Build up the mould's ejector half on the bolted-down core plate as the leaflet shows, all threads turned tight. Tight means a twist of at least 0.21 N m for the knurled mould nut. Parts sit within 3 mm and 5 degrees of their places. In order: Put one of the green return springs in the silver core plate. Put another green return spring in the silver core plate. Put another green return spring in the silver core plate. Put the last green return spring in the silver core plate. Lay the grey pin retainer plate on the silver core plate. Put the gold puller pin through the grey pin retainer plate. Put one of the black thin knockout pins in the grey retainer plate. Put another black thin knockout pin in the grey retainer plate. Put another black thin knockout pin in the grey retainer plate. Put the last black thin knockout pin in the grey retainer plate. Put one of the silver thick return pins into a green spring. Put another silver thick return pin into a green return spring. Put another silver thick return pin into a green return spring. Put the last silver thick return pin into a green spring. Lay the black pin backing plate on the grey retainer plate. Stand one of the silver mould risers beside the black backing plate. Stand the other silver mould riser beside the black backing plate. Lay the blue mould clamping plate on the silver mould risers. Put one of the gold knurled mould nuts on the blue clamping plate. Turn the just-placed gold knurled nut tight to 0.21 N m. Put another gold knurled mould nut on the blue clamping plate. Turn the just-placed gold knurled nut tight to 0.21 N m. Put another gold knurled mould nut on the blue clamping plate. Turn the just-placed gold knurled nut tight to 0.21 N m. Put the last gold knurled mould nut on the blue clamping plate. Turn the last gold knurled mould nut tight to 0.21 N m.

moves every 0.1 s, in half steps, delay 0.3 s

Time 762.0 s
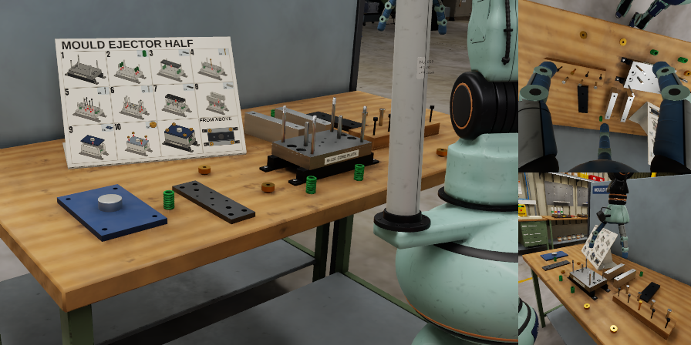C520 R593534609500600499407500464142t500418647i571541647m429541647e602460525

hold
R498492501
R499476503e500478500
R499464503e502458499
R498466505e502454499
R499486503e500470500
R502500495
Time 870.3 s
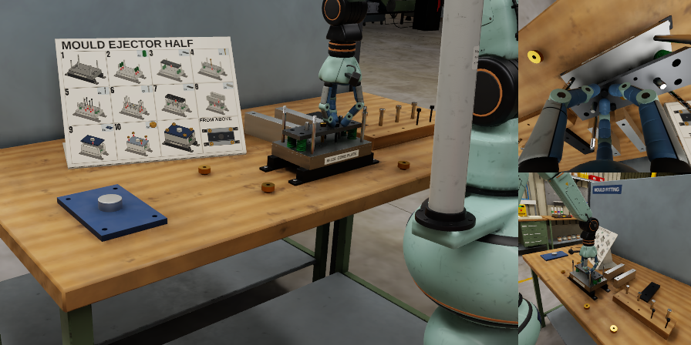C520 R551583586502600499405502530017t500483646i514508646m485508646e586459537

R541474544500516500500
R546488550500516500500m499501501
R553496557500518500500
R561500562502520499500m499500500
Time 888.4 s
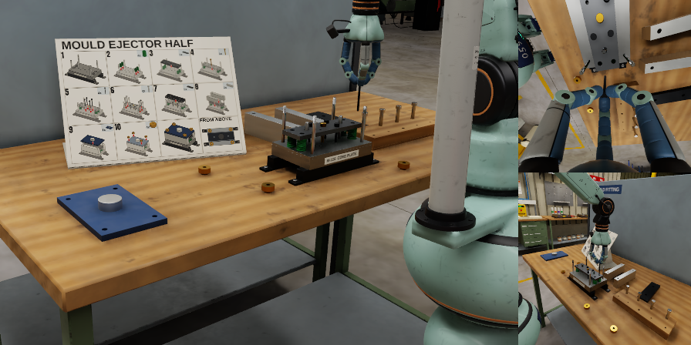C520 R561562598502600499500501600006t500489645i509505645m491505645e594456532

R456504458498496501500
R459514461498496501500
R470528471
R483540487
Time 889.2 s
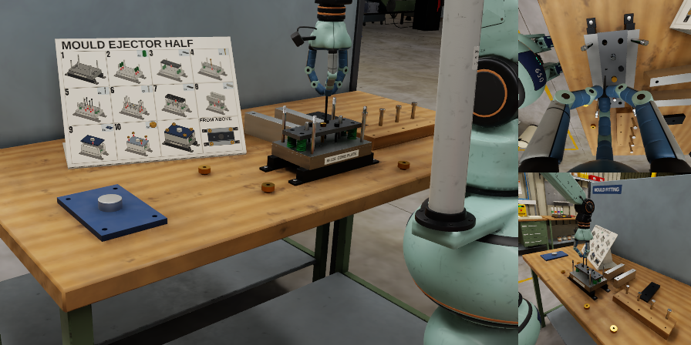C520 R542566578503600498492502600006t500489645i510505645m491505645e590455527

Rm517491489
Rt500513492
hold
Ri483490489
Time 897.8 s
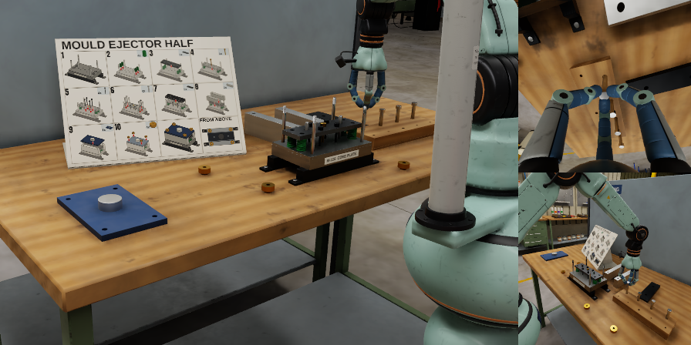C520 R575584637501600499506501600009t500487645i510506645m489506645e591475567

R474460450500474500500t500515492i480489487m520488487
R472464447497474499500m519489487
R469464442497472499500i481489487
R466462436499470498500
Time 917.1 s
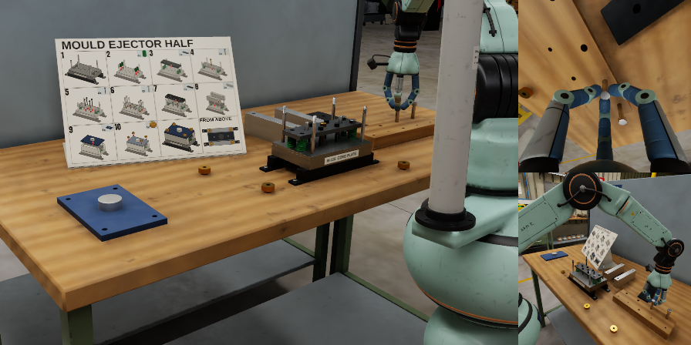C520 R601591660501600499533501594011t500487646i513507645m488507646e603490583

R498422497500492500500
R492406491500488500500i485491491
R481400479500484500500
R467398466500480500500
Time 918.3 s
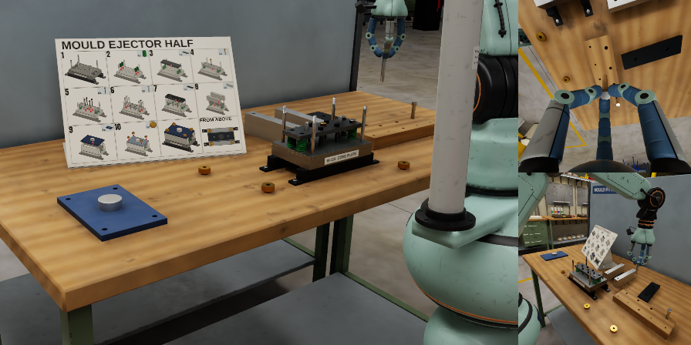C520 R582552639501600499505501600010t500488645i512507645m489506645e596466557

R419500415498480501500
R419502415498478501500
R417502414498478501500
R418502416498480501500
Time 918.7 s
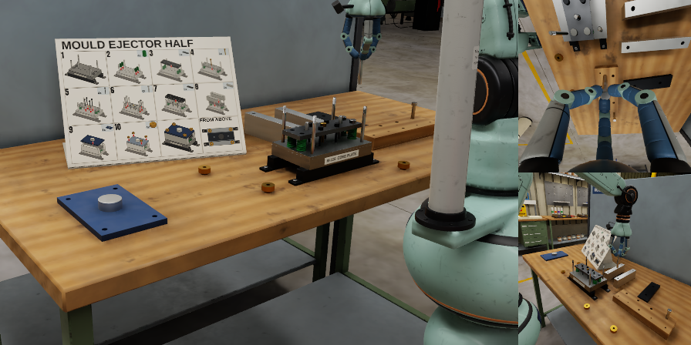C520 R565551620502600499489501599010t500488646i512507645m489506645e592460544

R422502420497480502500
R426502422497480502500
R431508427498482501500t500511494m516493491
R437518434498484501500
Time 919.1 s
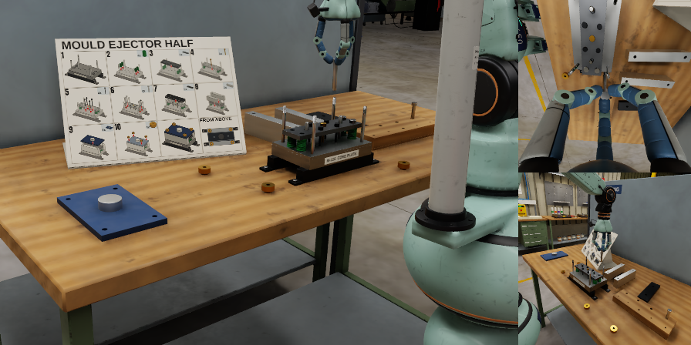C520 R547551601503600499473501596010t500488646i512507645m489506645e590457534

R445536444498484501500
R456552454498486501500
R472560470498490501500
R486556483498494501500
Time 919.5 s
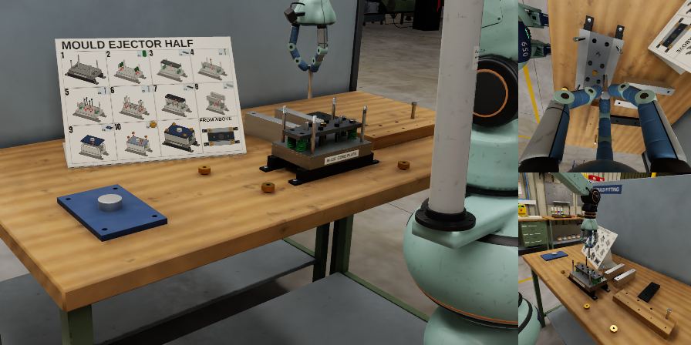C520 R532553585503600499460502592010t500488646i512507645m489507645e587456530

R494534494
hold
hold
hold
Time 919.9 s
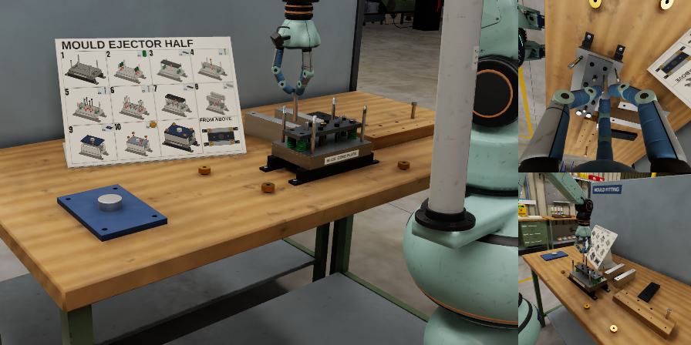C520 R525565577503600498452503588010t500488646i512507645m489507645e581458532

hold
R498504492
R494506485
R494506490
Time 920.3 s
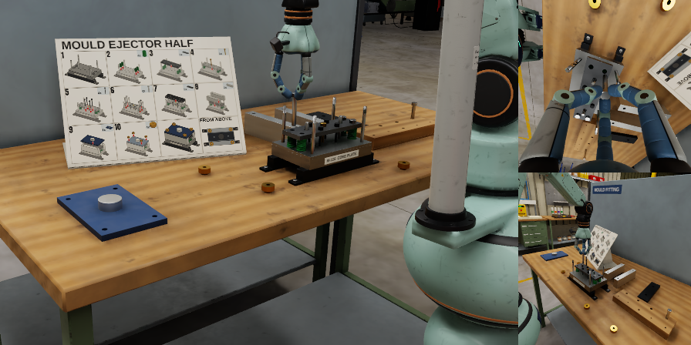C520 R525567577503600498452503588010t500488646i512507645m489507645e581459532

R498504497
R500504500
R501506502
R501506502
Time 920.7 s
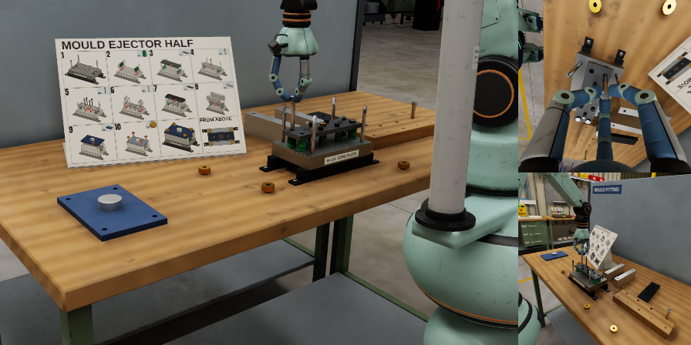C520 R524568575503600498452503588010t500488646i512507645m489507645e581459532

R500506500
hold
hold
hold
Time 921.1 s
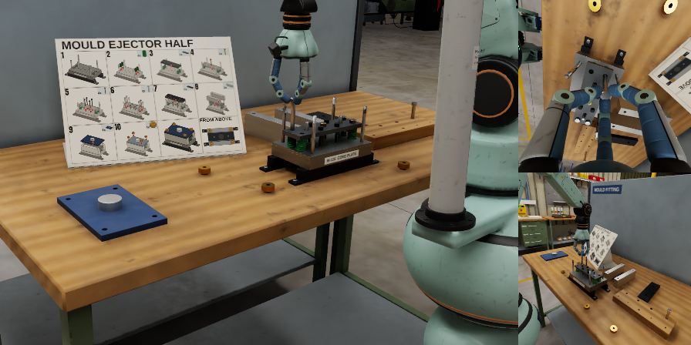C520 R524569575503600498452503588010t500488646i512507645m489507645e580459532

R502512499502500503500
R503526498503500505500
R503540498
R500544500
R498536501
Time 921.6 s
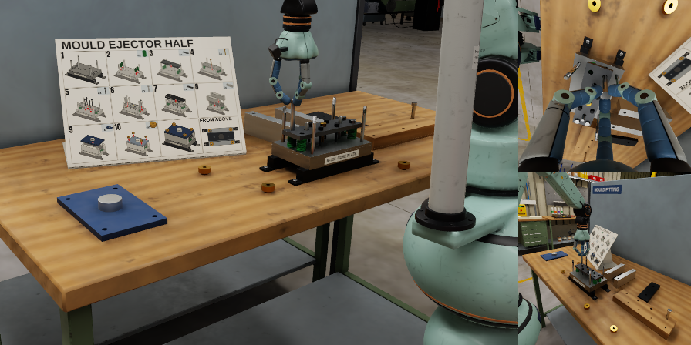C520 R525570575502600499452502588010t500488646i512507645m489507645e580459532

R500522500
R500516500
R500518500
R500518500
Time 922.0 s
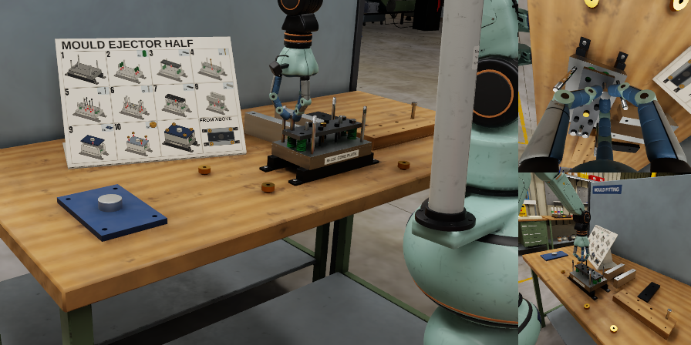C520 R525579575500600499452501588010t500488646i512507645m489507645e577461535

R500514500
R500508500
hold
Ri484491490
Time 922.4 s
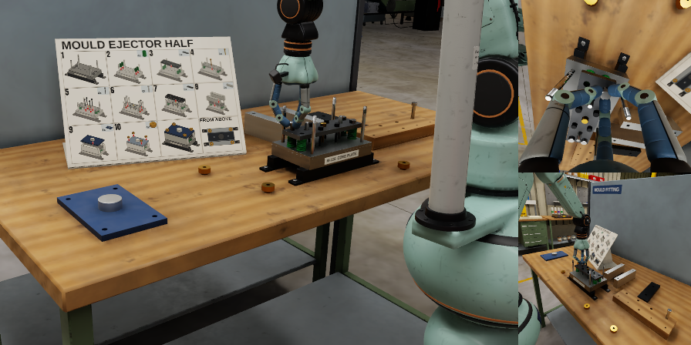C520 R525583575500600499452501588010t500488646i512507645m489507645e575462536

hold
Rt500509496i488493493m512494493
Rt500503499i496498498m504498498
Rt500499500i501500500m499501500
Rt500497500i503502500m497502500
Rt500495500i504502500m496502500
hold
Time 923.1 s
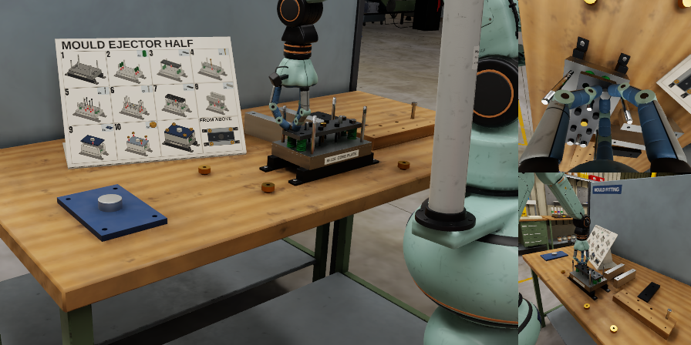C520 R525584575500600500452501588011t500487646i513507645m489507646e575462536

Rt500496500i502501500
Rt500497500m498501500
R500496500i501501501m498501501
R500474500
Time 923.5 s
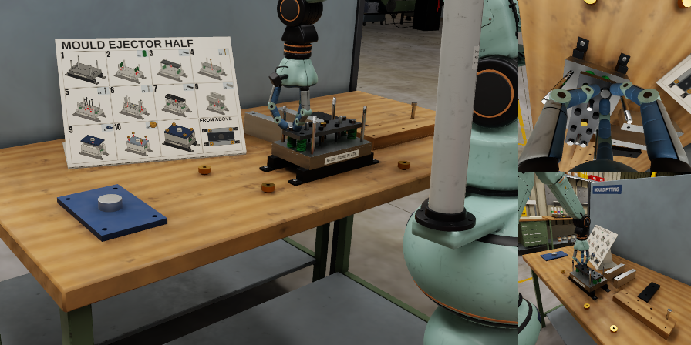C520 R525584575500600500452501588019t500483646i516509646m485509646e575462536

R502450503500502500500t500499501
R513436515500510500500
R528432530500516500500
R545448548500520500500
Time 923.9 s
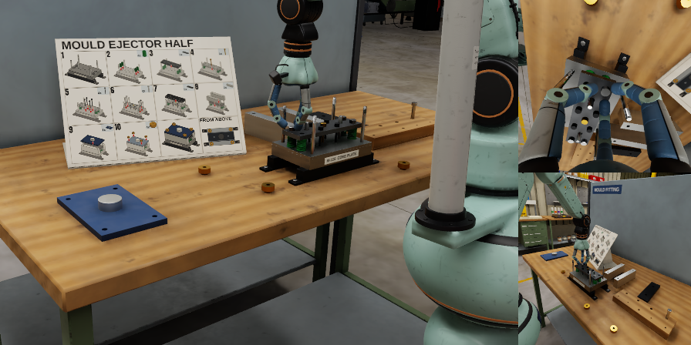C520 R525581575500600500452501588024t500480646i518510646m483510646e576462535

R560468561499522498500
R565486566499522498500
R564498569500520500500
R573504576502522499500
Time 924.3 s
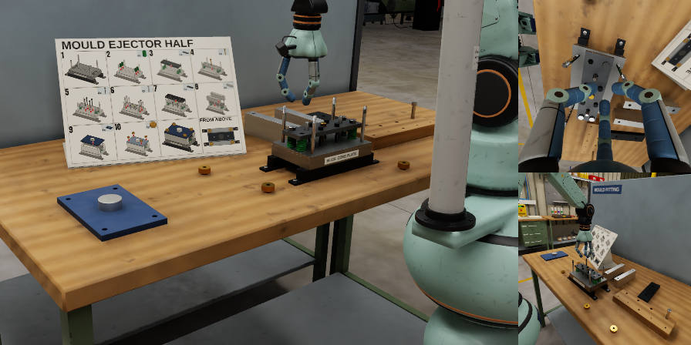C520 R531568581500600500462500592025t500479647i518510647m482510647e584458532

R578504580501524497500
R580504584501526497500
R581506585502526499500
R581506585502524499500
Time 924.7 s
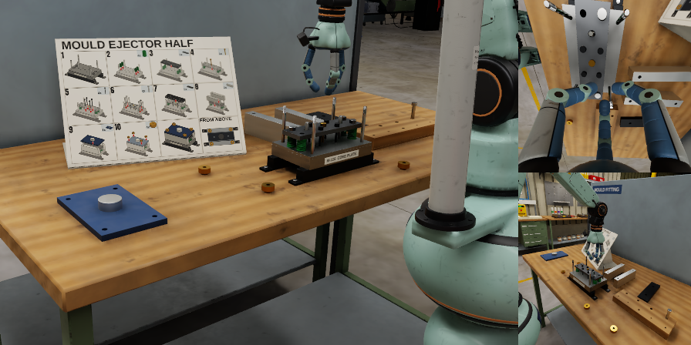C520 R545567597499600499478501598025t500479647i518510647m482510647e588458537

R581506583501524497500
R582506584501526497500
R580506584502526499500
R580506584502526499500
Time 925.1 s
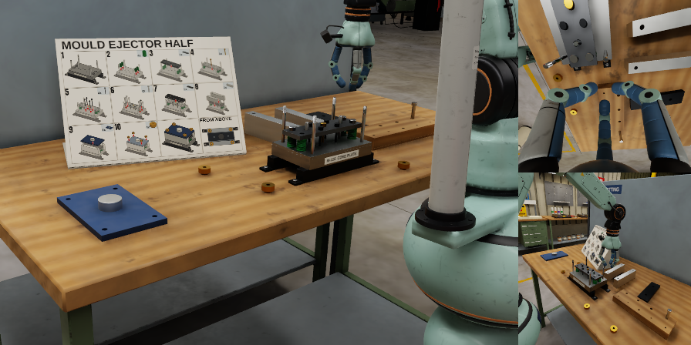C520 R562567615499600499497501600025t500479647i518510647m482510647e591462546

R579506582503524498500
R580506584503524498500
R580506584501526497500
R575506579501524497500
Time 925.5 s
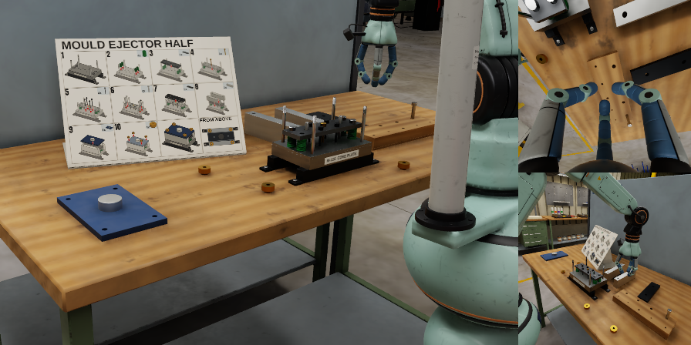C520 R580569634500600498516502599025t500479647i518510647m482510647e595468559

R572506574502522499500
R567510570502522499500
R561518562502520499500
R556532558502520499500
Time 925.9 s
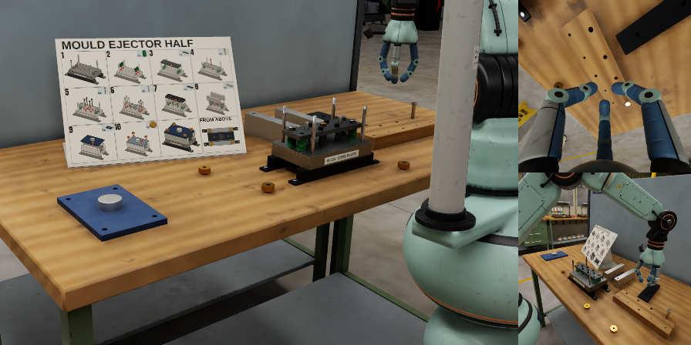C520 R597570652501600498534501594025t500479647i518510647m482510647e601477572

R547546551502518499500
R529554532502514499500
R512552514502510499500
R502532503
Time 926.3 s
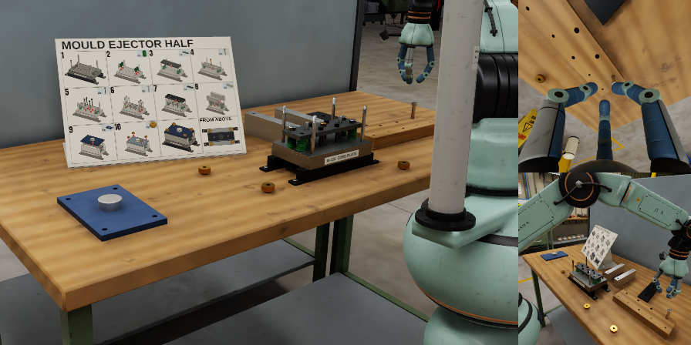C520 R611574666500600498549501587025t500479647i518510647m482510647e608490583

hold
hold
hold
R500500500
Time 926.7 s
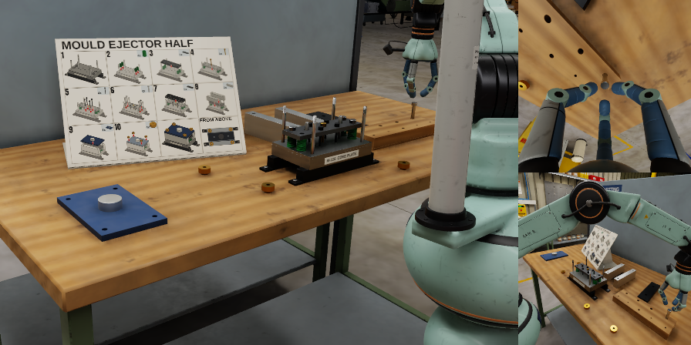C520 R615584671501600499556501583025t500479647i518510647m482510647e610498589

hold
hold
R500514500500502500500
R500528500
R500534500
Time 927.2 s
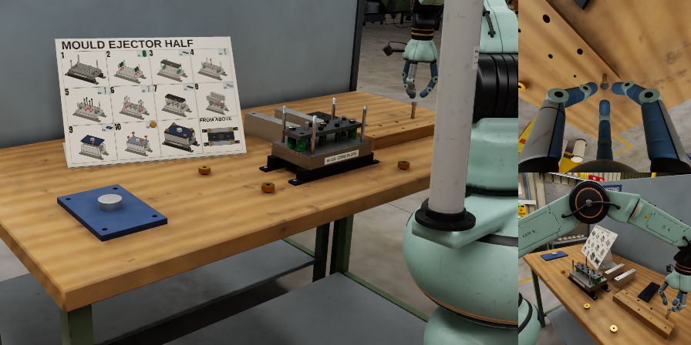C520 R615584671501600499556500583025t500479647i518510647m482510647e610497588

R500530500
R499518498
hold
R500500500
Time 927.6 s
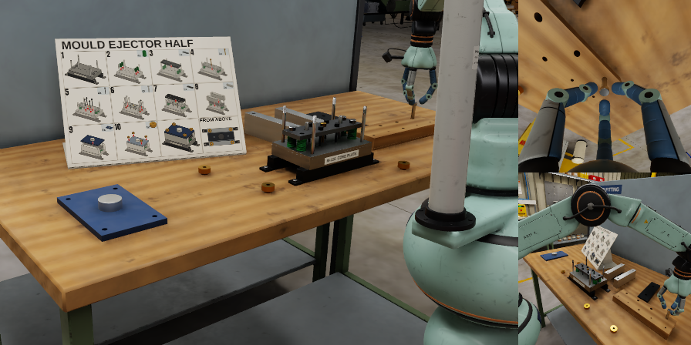C520 R615590671501600499557500582025t500479647i518510647m482510647e610499589

hold
Rt500506500i496497500m504497500
hold
Rt500506500i496497500m505497500
Rt500503499i497498499m504498499
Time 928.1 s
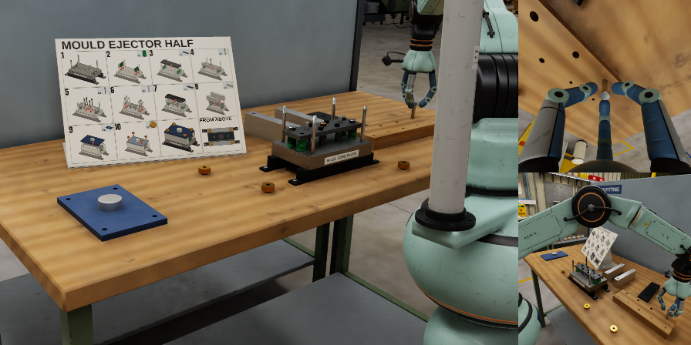C520 R615591671501600499556500583025t500479647i518510647m482510647e610500590

Rt500510496i488494494m512494494
Rt500503499i497499499m503499499
Rt500505498i494497497m506496497
Rt500508496i490494494m511494494
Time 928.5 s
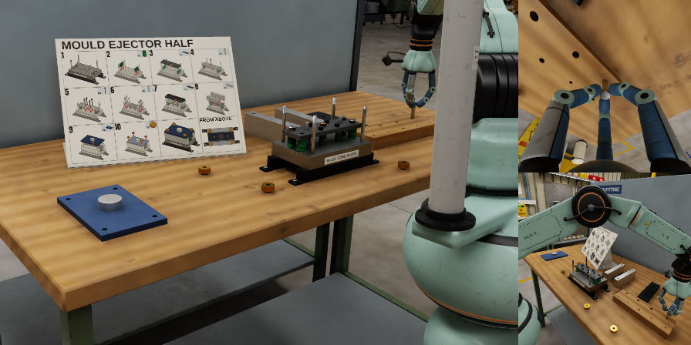C520 R615591671501600499556500583014t500486647i514507646m487507647e610500590

R500496500i490494495m510494494
R500474500t500507497i491495496m509495495
R500448500
R498424497500496500500
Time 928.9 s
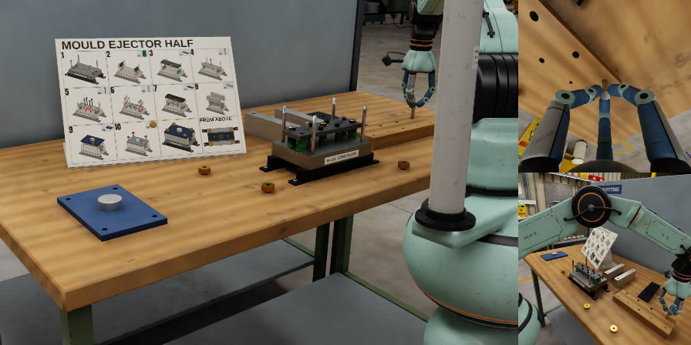C520 R615591671501600499556500583011t500487646i512507646m488507646e610500590

R491412489500490500500t500506497i492496496m508495496
R478408473500486500500i493496496m507496496
R464408456498484501500t500505498m506496497
R449426439498484501500i494497497
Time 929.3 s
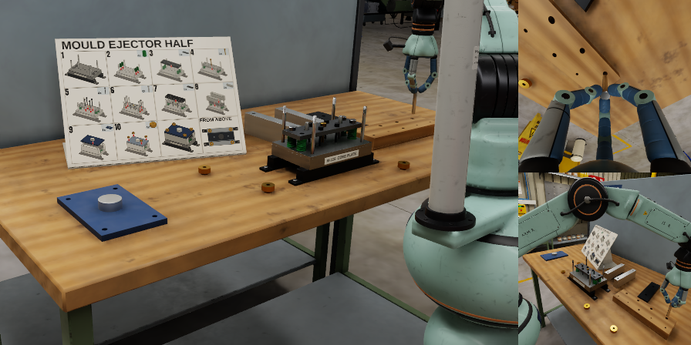C520 R615578670501600499555500584011t500487646i512507646m488507646e610496587

R438446427500482500500
R430466418499482498500m506497497
R427480415497484499500i495497497
R426490413498484501500t500504498i495497498m505497498
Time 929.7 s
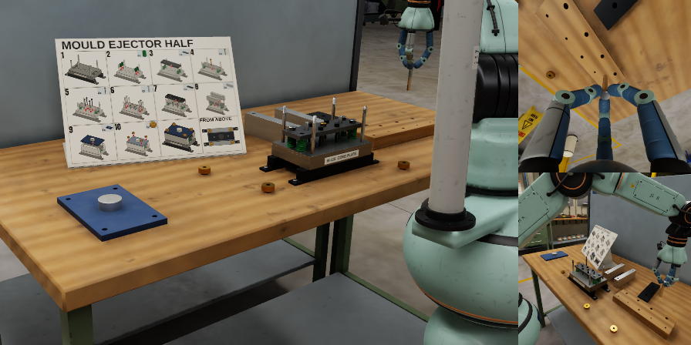C520 R606561660501600500544500590011t500487647i512507646m488507646e606482577

R425498412498484501500
R425500412498482501500i495497498
R425500412497482499500
R425500412497484499500t500503498i496498498m504497498
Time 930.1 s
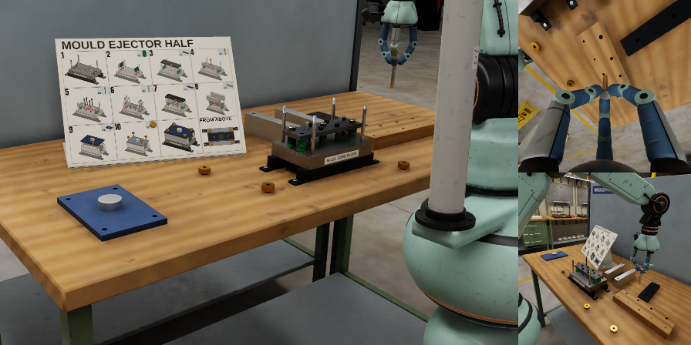C520 R590557641501600500532499595012t500487647i513507646m488507646e599468561

R426502413498484501500
R426502413497482502500i497498498m504498498
R426500413497484502500t500505498i495497497m506497497
R423500413498484501500t500506497i493496496m508496496
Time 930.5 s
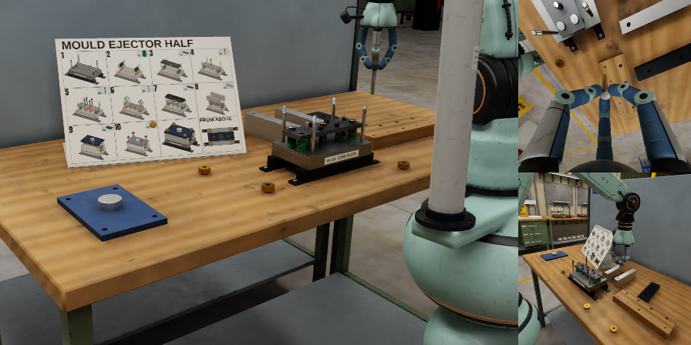C520 R574557621502600500519500598012t500487646i513507646m488507647e595461546

R426500413498484501500t500507497i491495496m509495495
R426500413498482501500t500507497m509494495
R427500415498482501500i491495496
R435502426498486501500i491495495
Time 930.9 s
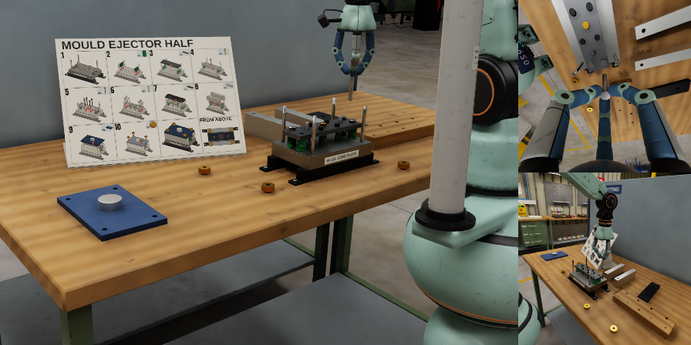C520 R558558601502600500506500600011t500487646i513507646m488507646e593457535

R443502436498488501500i492495495m509495495
R453502446498490501500t500506497i493496496m508496496
R460506454498492501500
R462514457498492501500
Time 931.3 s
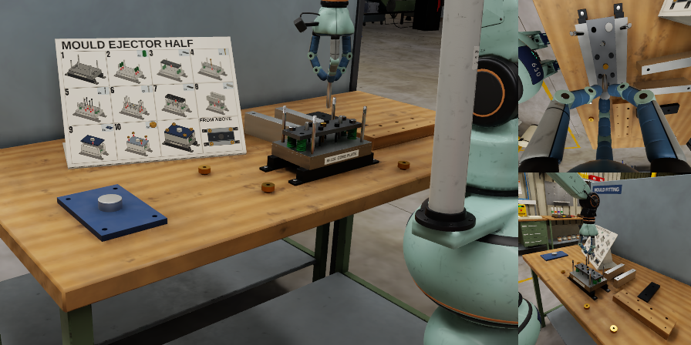C520 R543558584503600500494500600011t500487646i512507646m488506646e592455527

R467524461498492501500
R476534474498494501500i492496496m508495495
R486540487499496503500
R494528497
